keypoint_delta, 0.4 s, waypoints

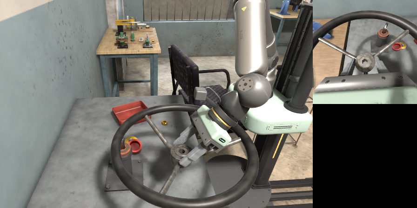R 66 400 400, -66 75 -9, -15 0 99, 58. Base. Camera 589, 0 54 84, 100 0 0

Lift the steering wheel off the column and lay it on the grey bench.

R556600479506500501501501479 B500500500
